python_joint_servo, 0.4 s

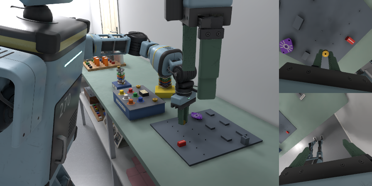R joints -3 139 35 99 137 -90 32, 397 -312 441, 0 0 -100, 0 -100 0, 110. L joints 98 45 -100 100 -97 76 13, 472 232 65, 0 -1 -100, -69 -73 1, 20. Torso joints 491. Base. Camera 325 -639 547, -3 93 -37, 100 2 -4
right.servo_j([-0.048, 2.426, 0.605, 1.732, 2.393, -1.574, 0.557])
right.gripper.move(0.110)
left.servo_j([1.707, 0.779, -1.751, 1.738, -1.687, 1.325, 0.220])
left.gripper.move(0.020)
torso.move(0.491)
base.move(0.000, 0.000, 0.000)

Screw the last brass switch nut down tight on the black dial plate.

right.servo_j([-0.049, 2.426, 0.605, 1.732, 2.393, -1.573, 0.557])
left.servo_j([1.714, 0.778, -1.758, 1.738, -1.680, 1.323, 0.219])
left.gripper.move(0.014)
